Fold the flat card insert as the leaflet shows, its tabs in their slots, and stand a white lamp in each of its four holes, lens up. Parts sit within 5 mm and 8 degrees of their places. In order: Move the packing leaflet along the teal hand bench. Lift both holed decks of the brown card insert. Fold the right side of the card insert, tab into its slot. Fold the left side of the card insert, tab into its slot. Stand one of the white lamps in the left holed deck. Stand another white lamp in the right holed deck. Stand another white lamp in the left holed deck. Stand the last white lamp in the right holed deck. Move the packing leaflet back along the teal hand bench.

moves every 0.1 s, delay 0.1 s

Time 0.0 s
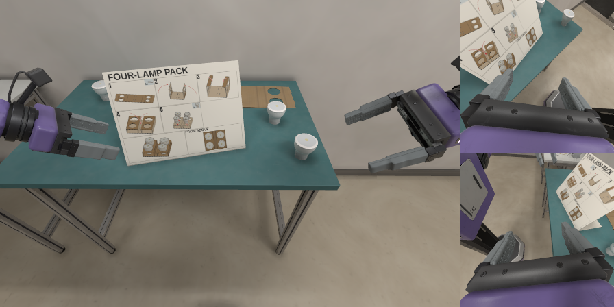C547 R558567318415552502489480597094e635569245 L433583336562567541558496418094e368577242

hold
R500497500 L500498500
R500491500e500491500 L500491500e500491500
R500482500e500482500 L500482500e500482500
R500473500e500474500 L500473500e500474500
R500468499e500471501 L500468499e500471501
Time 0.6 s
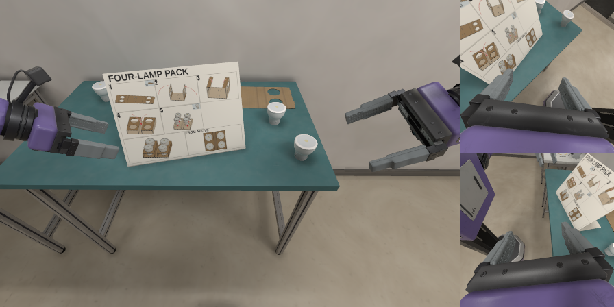C547 R558566318415552502489480597094e635569245 L433583336562567541558496418094e368577242

R500468499e500471501 L500468500e500471501
R500471500e500472500 L500470500e500471500
R500472500e500472500 L500472500e500471500
R500473500e500472500 L500473500e500472499
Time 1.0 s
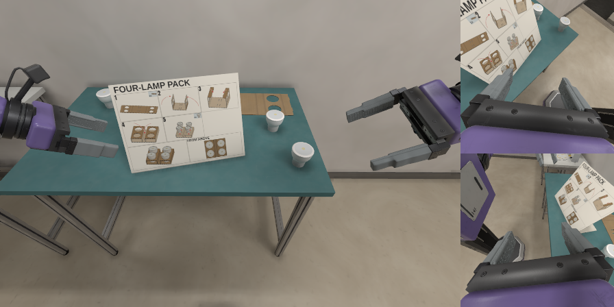C547 R558566318415553502489480597094e635567246 L433582336562567541558496418094e368575242

R500476500e500473499 L500477500e500474499
R500485500e500481499 L500485500e500481498
L500493500e500490498
Le500497499
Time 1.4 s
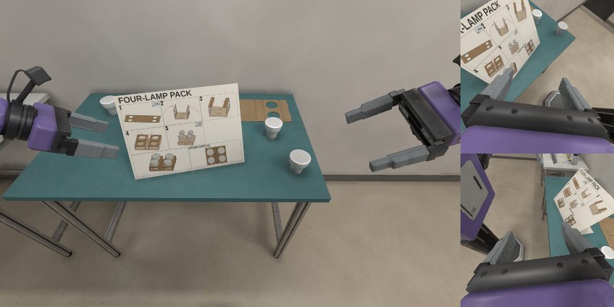C547 R558567318415553502489480597094e635569245 L433583336562567541558496418094e368577242

hold
hold
hold
hold
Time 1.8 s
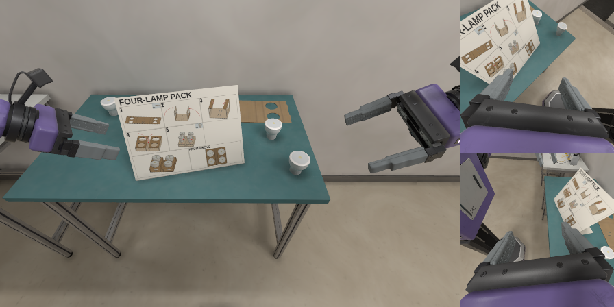C547 R558567318415553502489480597094e635569245 L433584336562567541558496418094e368577242

B503500500
B510500500
B521500500
B533500501
B543500501
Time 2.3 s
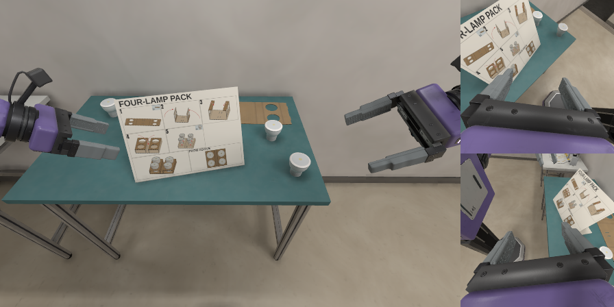C547 R558567319415553502489479597094e635569247 L433583336562567541558497418094e368577243

B552500501
B559500501
B565500501
B569500501
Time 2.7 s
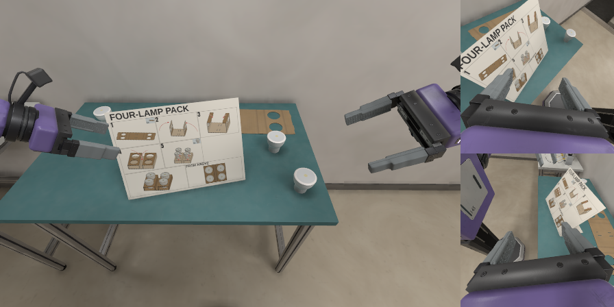C547 R558567318415553502490480597094e635569249 L433583336562567541558496418094e368577245

B572500501
B573500501
B572500501
B569500502
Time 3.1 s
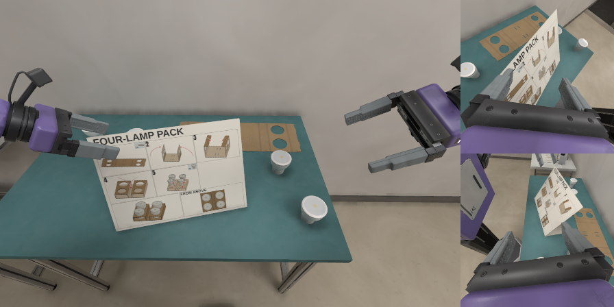C547 R558567318415553502489480597094e635569249 L433584336562567541558496418094e368577245

B565500502
B558500501
B550500501
B540500501
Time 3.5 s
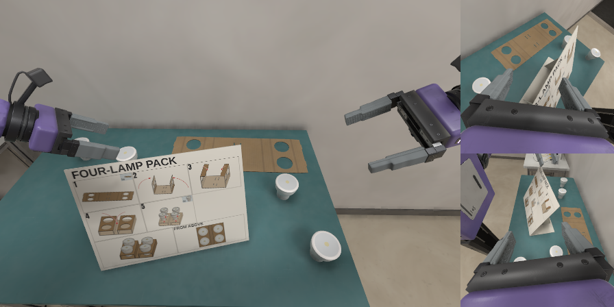C547 R558567318415553502489480597094e635569245 L433584336562567541558496418094e368577241

B531500501
B520500500
hold
hold
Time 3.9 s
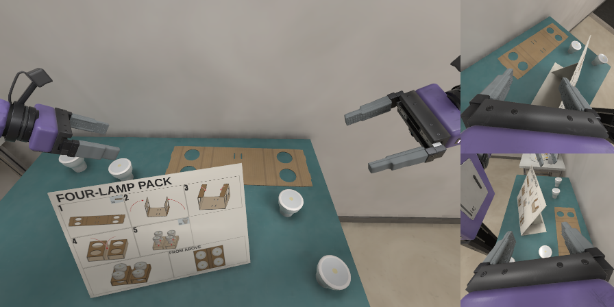C547 R558567318415553502489480597094e635569244 L433584335562567540558496418094e368577241

hold
hold
hold
hold
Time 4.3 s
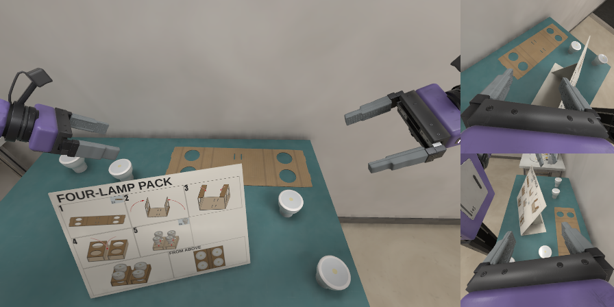C547 R558567318415553502489479597094e635569246 L433583336562567541558496418094e368577242

hold
hold
hold
L502501497487491497466
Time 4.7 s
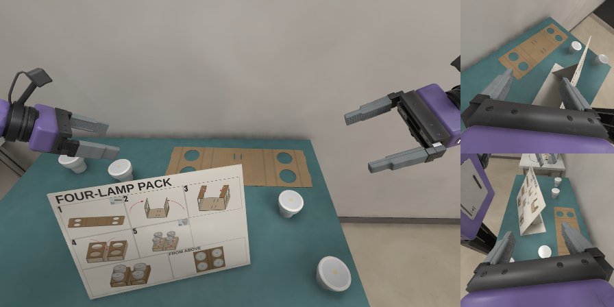C547 R558567318415552502489480597094e635569245 L433583336562567541558496418094e368577242

L504503496474482493500
L505503495464475491500
L506502494462472491500
L507499493462471493500
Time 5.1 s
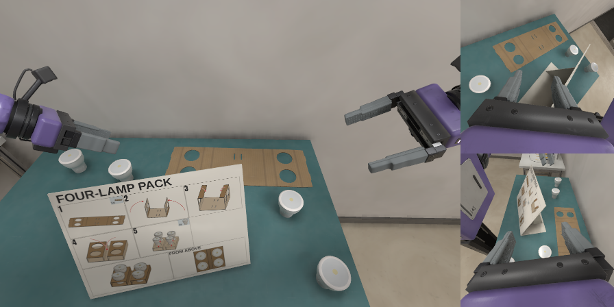C547 R558567318415553502489480597094e635569245 L434584334560573533571470436060e368572245

L508498492463470494500
L508496492463470495500
L509495492463469496500
L509494492463468498500
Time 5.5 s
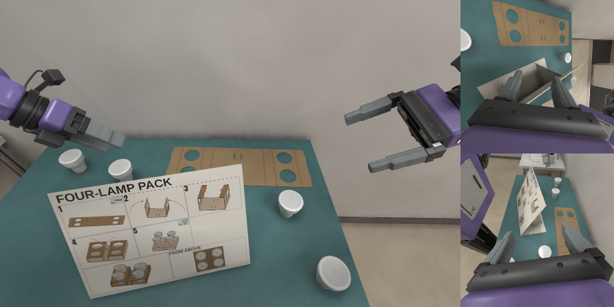C547 R558567318415553502489480597094e635569245 L437584332557580519582446483060e370564250

L510494492464468500500
L510494491465467501500
L511494491465467503500
L511495491465467504500
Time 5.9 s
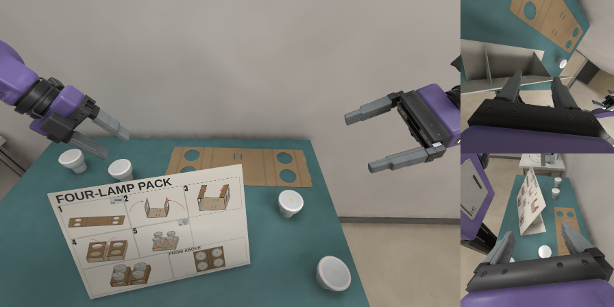C547 R558567318415553502489480597094e635569245 L440582329553584507579448531060e372558254

L512496491465467505500
L513499490466466507500
L514502490467466509500
L514505490467466511500
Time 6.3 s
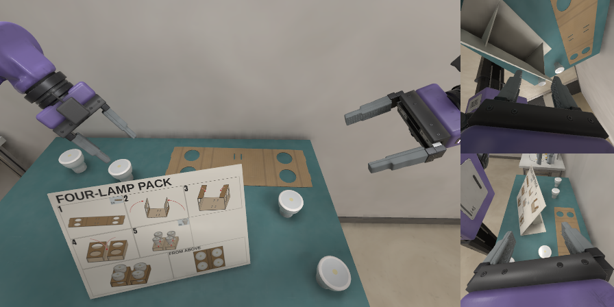C547 R558567318415553502489480597094e635569245 L444580326548587490556479580060e378549260

L514508490468467512500
L514512490468466513500
L515517489469467515500
L515521489469467516500
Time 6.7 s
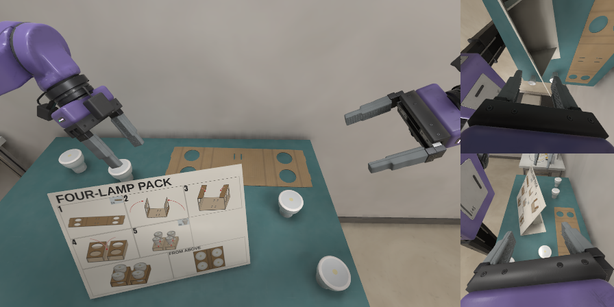C547 R558567318415553502489480597094e635569245 L449584323543586475519519596060e383543266

L515523490472470516500
L511517493480479512500
L505509496490489506500
L501502499
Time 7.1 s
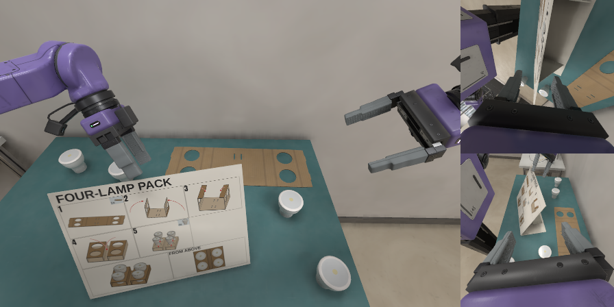C547 R558567318415553502489480597094e635569245 L453590320539584462486546588060e386541270

hold
hold
L505510496500500500490
L511521492500499500484
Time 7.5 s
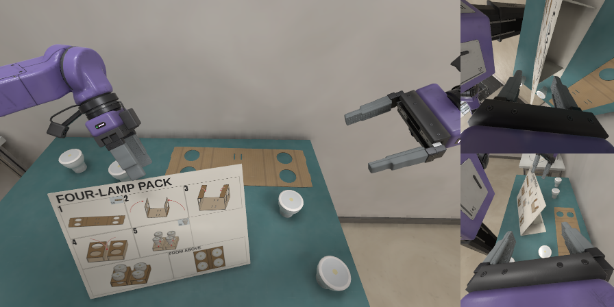C547 R558567318415553502489480597094e635569245 L454591319539584462482548586055e387541270

L515528488
L514527487500499500496
L510522489
L507517492500500500496
